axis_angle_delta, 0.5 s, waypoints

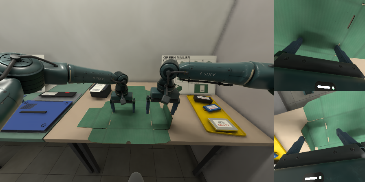R 434 -115 91, 0 2 -100, 3 100 2, 110. L 521 76 15, 1 0 -100, 3 100 0, 109. Base. Camera 115 0 408, 85 -1 -53, -1 -100 0

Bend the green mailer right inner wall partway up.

right position: -1.0 -6.4 -1.6; rotation: 0.10 0.06 -0.99 6.6; gripper: 5.2
left position: 0.0 0.0 -1.7; rotation: -0.11 0.84 0.53 0.5; gripper: 11.0
base: 0.0 0.0 0.0
